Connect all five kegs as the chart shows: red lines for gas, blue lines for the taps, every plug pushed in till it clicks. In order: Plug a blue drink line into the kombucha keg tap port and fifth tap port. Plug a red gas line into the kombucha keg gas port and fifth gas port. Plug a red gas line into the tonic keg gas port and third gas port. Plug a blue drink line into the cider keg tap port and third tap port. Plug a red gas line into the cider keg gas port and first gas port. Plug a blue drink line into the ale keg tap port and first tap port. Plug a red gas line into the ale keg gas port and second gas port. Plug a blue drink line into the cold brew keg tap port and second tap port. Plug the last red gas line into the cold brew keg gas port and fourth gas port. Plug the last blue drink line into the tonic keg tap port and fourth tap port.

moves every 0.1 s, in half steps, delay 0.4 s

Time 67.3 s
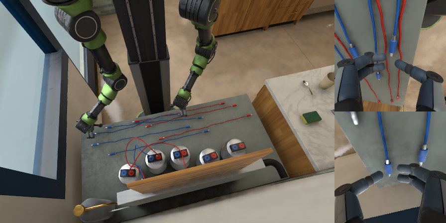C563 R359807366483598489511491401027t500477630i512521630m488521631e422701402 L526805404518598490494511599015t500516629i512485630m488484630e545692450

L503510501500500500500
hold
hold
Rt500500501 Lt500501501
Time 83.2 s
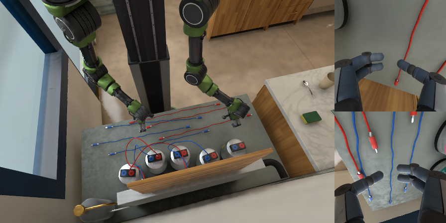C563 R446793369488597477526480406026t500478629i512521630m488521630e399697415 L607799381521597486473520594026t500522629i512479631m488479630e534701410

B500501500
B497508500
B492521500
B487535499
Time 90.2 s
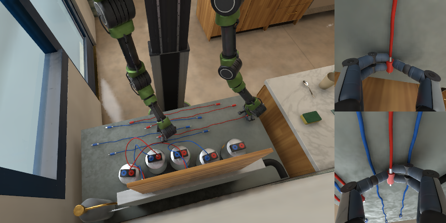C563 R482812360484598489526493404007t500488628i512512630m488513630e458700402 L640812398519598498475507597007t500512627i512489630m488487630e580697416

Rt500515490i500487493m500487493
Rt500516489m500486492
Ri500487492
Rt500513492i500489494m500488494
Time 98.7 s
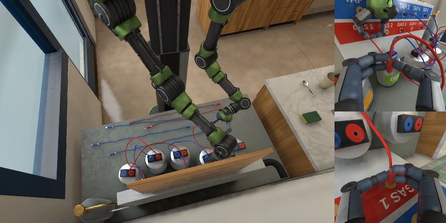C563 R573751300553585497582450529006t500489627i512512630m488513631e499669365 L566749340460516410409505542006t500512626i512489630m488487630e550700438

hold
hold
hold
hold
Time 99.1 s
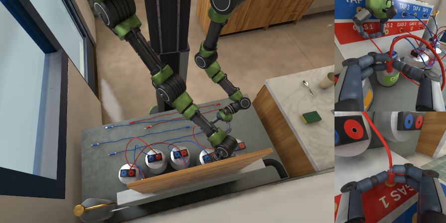C563 R573751299552585497582450529006t500489627i512512630m488513631e501667363 L566749341460516410409505542006t500512626i512489630m488487630e551700438

R499498496
R499498498t500509494i500492495m500491494
Rt500498500i500502499m500500498
R496494498t500490502i500508500m500507500 L498496494
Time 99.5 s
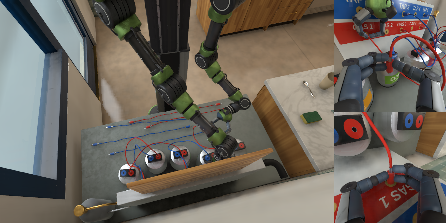C563 R573751299552585497582451529006t500489627i512512630m488513631e501667363 L566749341460516410409505542006t500512626i512489630m488487630e551700438

R484470501t500489503i500509501m500508501 L496486472
R469444508t500490503i500509501m500507501 L493474442
R460420527t500496501i500504500m500503500 L485470416
R458406542i500501500m500501500 L477474400500498500500
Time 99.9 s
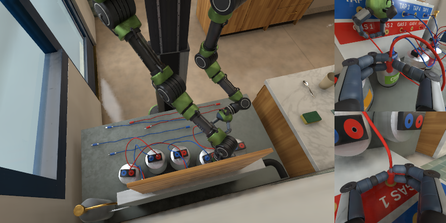C563 R573750298553585496582450529016t500483628i512516630m488516630e500668364 L566749339460516410409505542006t500512626i512489630m488487630e551700438

R453410548t500501500i500499500 L468486398
R448422542 L467498407
R448442530 L475518433
R456458520 L484532462
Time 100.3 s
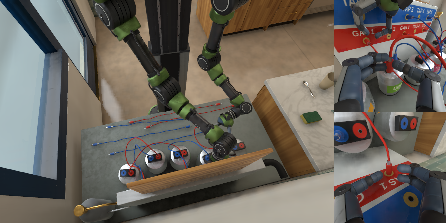C563 R567736302553585496582450529027t500477630i512522631m488521631e492678371 L564745324460516410409505541006t500511626i512489630m488487630e556701434

R470476513 L493528486
hold
hold
hold
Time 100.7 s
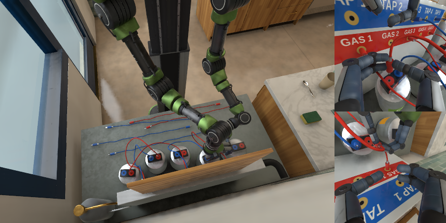C563 R560727307553585496582450529026t500478630i512521631m488521631e486685376 L560748313460516410409505541006t500511626i512489630m488487630e561701425

L497500502501500502500
hold
hold
L498498501
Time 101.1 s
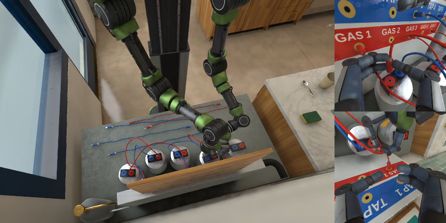C563 R558726308553585497582450529026t500478630i512521631m488521631e485685377 L560749313460516410409505541006t500511626i512489630m488487631e561701424

hold
L499500503
L497512502499500498500
L495524503
L495532503496500498500
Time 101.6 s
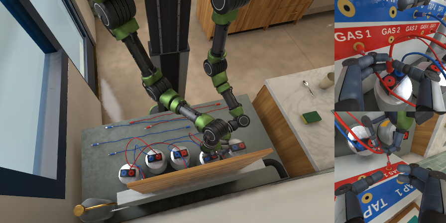C563 R558726308553585497582450529026t500478630i512521631m488521631e485685377 L560750313460516410409504541006t500511626i512489630m488487631e561701424

L495534503
L497530502
L497524502
hold
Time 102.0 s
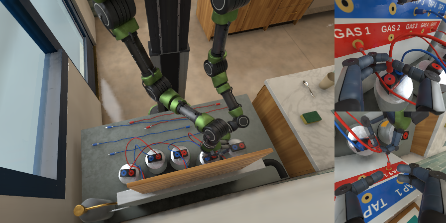C563 R558726308553585497582450529026t500478630i512521631m488521631e485685377 L559753313460516410409505541006t500511626i512489630m488487631e562701423

L498506501
hold
hold
hold
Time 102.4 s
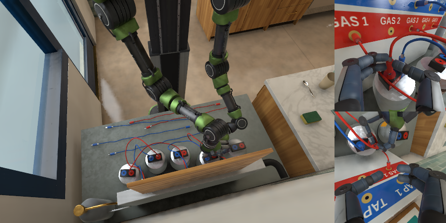C563 R558726308553585497582450529026t500478630i512521631m488521631e485685377 L559758313460515409409506541006t500511626i512489630m488487631e564700420

L498506501
L498510501
L498514501
L497516502
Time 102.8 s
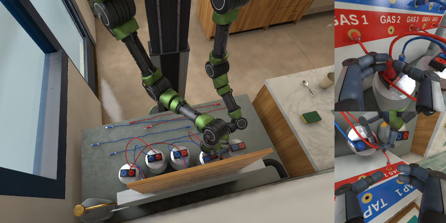C563 R558726308553585497582450529026t500478630i512521631m488521631e485685377 L559758313460515409409506541006t500511626i512489630m488487631e564700420

L497514502
L497516502503500501500
L497516502
L497518502
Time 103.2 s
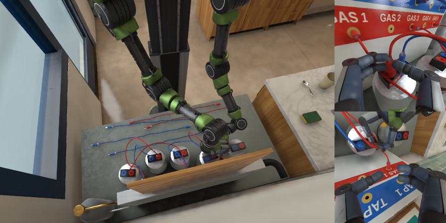C563 R558725308553585497582450529026t500478630i512521631m488521631e485685377 L559759313460515409409506541006t500511626i512489630m488487631e564700419

hold
hold
hold
hold
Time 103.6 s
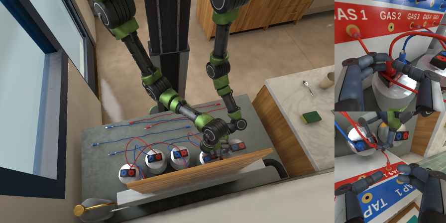C563 R558726308553585497582450529026t500478630i512521631m488521631e485685377 L559761313460515409409506541006t500511626i512489630m488487631e565700418

hold
hold
hold
hold
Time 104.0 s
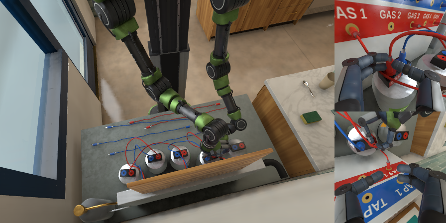C563 R558725308553585497582450529026t500478630i512521631m488521631e485685377 L559761313460515409409506541006t500511625i512489630m488487631e565700418

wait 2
L497506502t500487493i500513492
L497502502t500492495i500509494m500510494
Lt500502501i500499498m500501498
L499500506t500510504i500492500m500493500
L507490524t500511504i500490500m500492500
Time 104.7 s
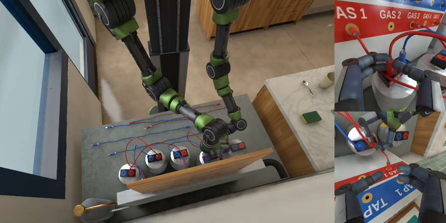C563 R558725308553585497582450529026t500478630i512521631m488521631e485685377 L559761313461515409409506541006t500511626i512489630m488487631e565700418

L517478544t500511503i500491501m500493500
L523468559t500504501i500496501m500495500
L524462565i500499500
L524460565t500499500m500499500
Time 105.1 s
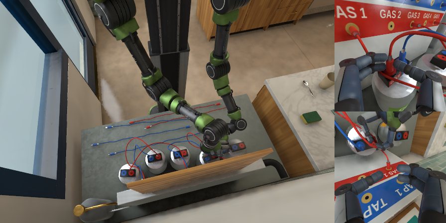C563 R558726308553585497582450529026t500478630i512521631m488521631e485685377 L560760314460516410409506541019t500519629i512483630m488482631e564700419

L524460561m500501500
L522462555
L519466547
L509478532m500501500
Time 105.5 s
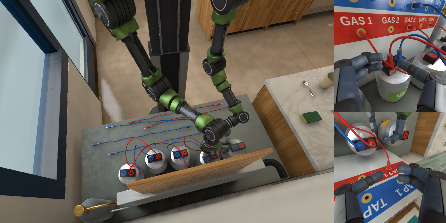C563 R558725308553585497582450529026t500478630i512521631m488521631e485685377 L564755325460516410409505541028t500523630i512479631m488477631e559701429

L504490517
L499496506
hold
hold
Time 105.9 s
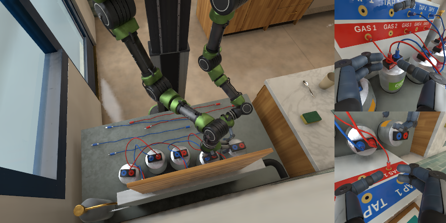C563 R558726308553585497582450529026t500478630i512521631m488521631e485685377 L568749333460516410409505541027t500522630i512479630m488478631e554701434

hold
hold
hold
R456500513499508498500 L502500511507500493500
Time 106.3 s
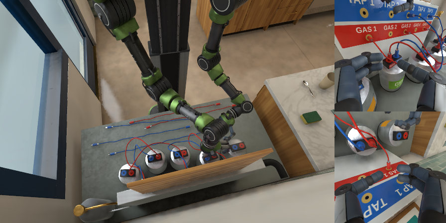C563 R558726308553585497582450529026t500478630i512521631m488521631e485685377 L568749334460516410409505541027t500522630i512479630m488479630e554701435

R410502524499518498500 L506502520516502484500
R369504534498526497500 L507502529525502476500
R352502538499530496500 L506502534531502470500
R345504541499532496500 L507504536534502468500
R345504541501532497500 L507506536535502470500
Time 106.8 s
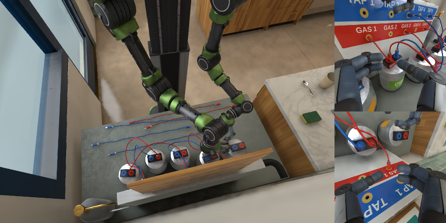C563 R555726309553585495582450527026t500478630i512521631m488521631e480689380 L569749334461519410409506541027t500522630i512479630m488479630e553701436

R345506541499532498500 L508506533535504470500
R346506540499532498500 L506506534533504471500
R346506540502534499500 L505504533532502469500
R347506542502534499500 L502506535534502468500
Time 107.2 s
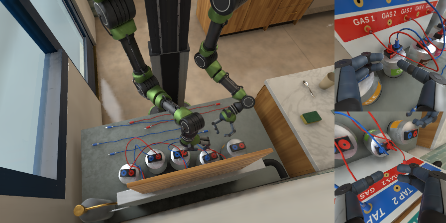C563 R529726315553583485585448512026t500478630i512521631m488521631e464698394 L570750340465542416412514544027t500522630i512479630m488479630e549700440

R346508543503536501500 L499506534534502468500
R347510544503536501500 L499506534534502468500
R347510544506536501500 L499506534532502469500
R350512545507536503500 L497508535532504469500
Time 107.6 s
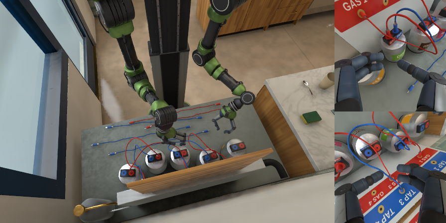C563 R502727321550582474584447495026t500478630i512521631m488521631e451701410 L572752346473564428416521550027t500522630i512479630m488479630e547699444

R351516547509538503500 L494508538531504467500
R352522548511540505500 L493508540533504466500
R355532549511542505500 L489510545530504466500
R357544552513542506500 L485512553530506466500
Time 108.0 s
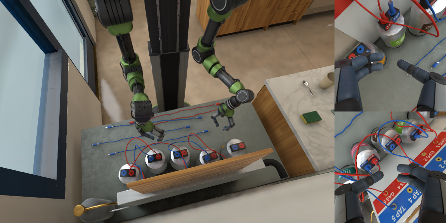C563 R474729329544583466581447475026t500478630i512521631m488521631e447700425 L572754353487581443421526556027t500522630i512479630m488479630e548699448

R364558555514542507500 L478518565527510465500
R373570558514544507500 L472524574526514466500
R382584562516544509500 L464538579525520469500
R392594562516544509500 L459550575524524474500
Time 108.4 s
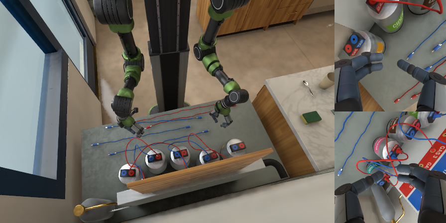C563 R448733337534586461573450454026t500478630i512521631m488521631e452699433 L571756360503592460428530563027t500522630i512479630m488479630e550698453

R401604564515542512500 L455566566523530480500
R409612565515540512500 L456578556522532486500
R417618567513540513500 L457588548519534489500
R422620567513540513500 L460592541517534493500
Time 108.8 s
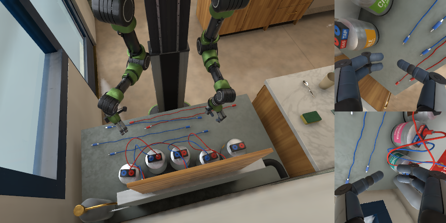C563 R425746347521590462560457432026t500478630i512521631m488521631e458698435 L565761374520595474441532574027t500522630i512479630m488479630e556696461

R425622567513540513500 L463594542513534498500
R426624569514540514500 L466594542512534499500
R430622568512538514500 L469588540507532500500
R436616567512536514500 L473578535506530501500
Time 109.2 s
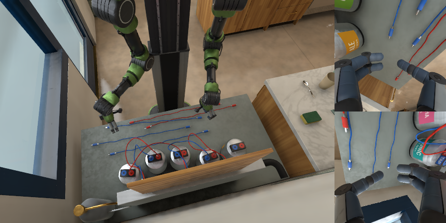C563 R409765359507594466543467416026t500478630i512521631m488521631e462698432 L558775383525595482461527588027t500522630i512479630m488479630e564696460

R446598555511530512500 L479562530506524501500
R459576544508524509500 L485546524503518501500
R474546527 L490526514501510502500
R489520512502506503500
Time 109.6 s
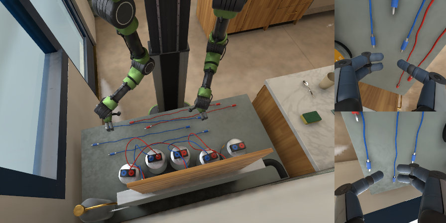C563 R396787371493596473524475406026t500478630i512521631m488521631e461700426 L552792390523596483480522596027t500522630i512479630m488479630e568697456

hold
L501500502
hold
hold
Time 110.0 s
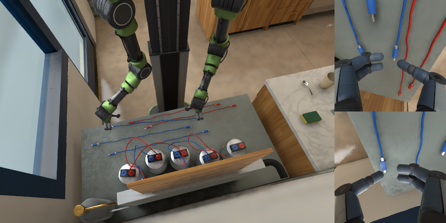C563 R389799378485597478512480403026t500478630i512521631m488521631e457700421 L549800394521596483490520597027t500522630i512479630m488479630e569697454

hold
hold
hold
R500500500 L503500501
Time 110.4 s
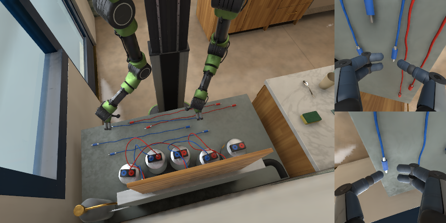C563 R389800378485597479512481403026t500478630i512521631m488521631e457700421 L549800394520596483490520597027t500522630i512479630m488479630e569697454

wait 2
L500500500
hold
L500500500
R501502502503500501500 L501504502502500499500
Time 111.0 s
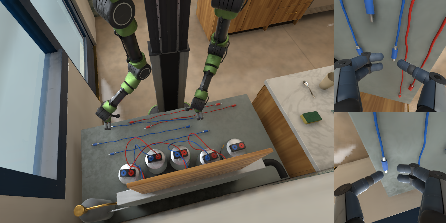C563 R389800378485597479512481403026t500478630i512521631m488521631e457700421 L549800394520596483490520597027t500522630i512479630m488479630e569697454

R501520504511500502500 L502520503510500501500t500497499i500502500m500502500
R497538507518502502500 L503538505520502501500t500498500
R496552508518502502500 L503550505521502503500t500497498i500502499m500502499
R496552505516500502500 L501552502517500501500t500500501i500500501m500500501
R499546503 L501544502510500501500i500501500m500501500
R501534502 L501534502t500500501
R502520503 L502520503
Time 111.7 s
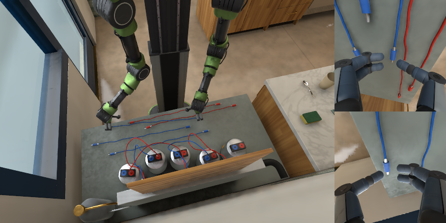C563 R389804379483598486512488401026t500478630i512521631m488521631e452701417 L550804395520597489490513599023t500520629i512480630m488480630e565699448

hold
hold
Lt500501501
Rt500498501 Lt500502501
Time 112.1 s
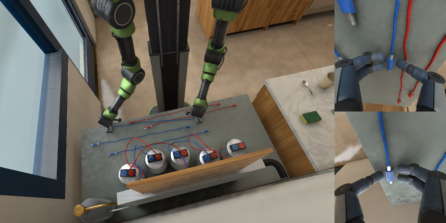C563 R388812379483598491512493401026t500478629i512521631m488521631e448701413 L550812395519598495490506599022t500520630i512481631m488481631e563700442

Rt500503501i500496500m500496500 Lt500497501i500504500m500504500
Rt500504501i500495500m500495500 Lt500496501i500505500m500505500
Ri500495500m500495500 Li500505500m500505500
Rt500504501i500495500m500495500 Lt500496501i500505500m500505500
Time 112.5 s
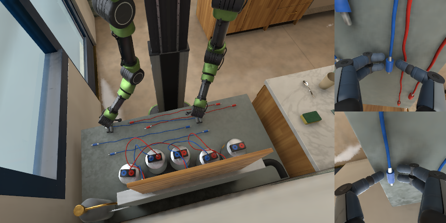C563 R388812379483598491512493401024t500479629i512521631m488521631e447701413 L550812395519598496490506599021t500519629i512481630m488481630e563700442

Rt500504501i500495500m500495500 Lt500498501i500505500m500501500
Rt500504501i500495500m500495500 Lt500501501i500505500m500499500
Rt500499501i500495500m500500499 Lt500497498i500502498m500503498
Rt500499500i500499500m500499499 Lt500490494i500506496m500509496
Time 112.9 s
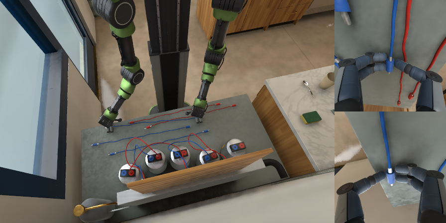C563 R388812380483598491512493401016t500483629i512516631m488516631e447701413 L550812396519598496490506599012t500515629i512486630m488486631e563700442

Rt500506496i500496497m500494497 Lt500484489i500510493m500513493
Rt500513492i500492495m500489495 Lt500484489i500512493m500514493
Rt500517488i500488492m500486492
Rt500516490 L500500500
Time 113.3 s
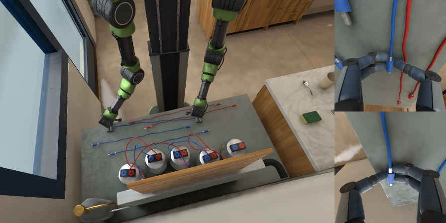C563 R388812379483598491512493401010t500486629i512512631m488514631e448701413 L550812395519598496490506599010t500514629i512489630m488486630e563700442

Rt500514491
hold
hold
R512458497496496498500 L497478499497500499500
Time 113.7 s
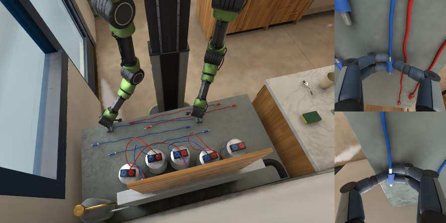C563 R388812379483598491512493401007t500489626i512511630m488513630e447701413 L550812395519598495490507599007t500512627i512489630m488487630e563700442

R525418491491492494500 L496456498494498502500
R547386476488482489500 L503442491492492510500
R562376463488470482500 L515442483492486520500
R573374454488462479500 L526446473494482528500
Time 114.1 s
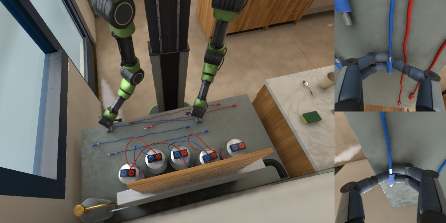C563 R389811379483598490513492401006t500489626i512511630m488513630e449701414 L550812395519598495490507599007t500511626i512489630m488487630e563700442

R575374450489460476500 L531452470494480531500
R577374449487460477500 L533456466492480532500
R575374447486460476500 L537458468491480530500
R575376447484458477500 L539458472491478530500
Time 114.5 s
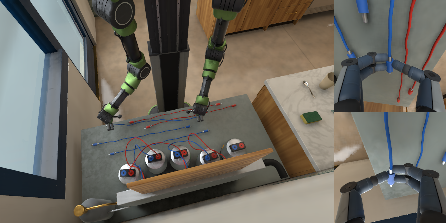C563 R397793374492598483523485404006t500489626i512511630m488513630e459700426 L551803393512599492484510598006t500511626i512489630m488487631e562699451

R577376446484458477500 L544458476488478529500
R580378447482458481500 L548456478484478527500
R585380448481458482500 L552456480481478525500
R591386449477456484500 L552456484478478522500
